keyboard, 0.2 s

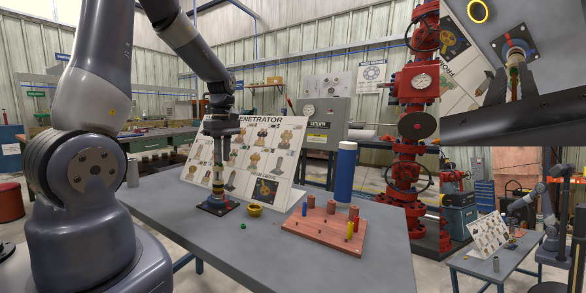R 8 149 618, 0 100 0, -79 0 -61, 20. Base. Camera 319, 0 18 98, 100 1 0

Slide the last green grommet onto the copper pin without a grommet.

> d6 r1 s17 q5
